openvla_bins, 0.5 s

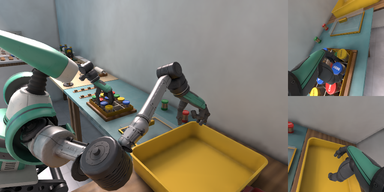R 172 94 722, -4 92 39, 99 -3 17, 61, tips 15 8 124, 24 83 126, 6 85 125, -10 40 66, -21 39 60. L -224 43 1106, -7 92 38, -99 -11 8, 42, tips 15 -16 125, 24 -73 126, 6 -73 125, -10 -43 56, -22 -42 51. Base. Camera 541, 4 -92 -39

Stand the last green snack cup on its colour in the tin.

119 104 220 129 101 118 139 128 129 128 128 126 128 128 127 128 128 129 128 128 129 128 119 86 119 128 126 127 145 128 130 128 128 123 128 128 123 128 128 130 135 128 129 132 128 128 128
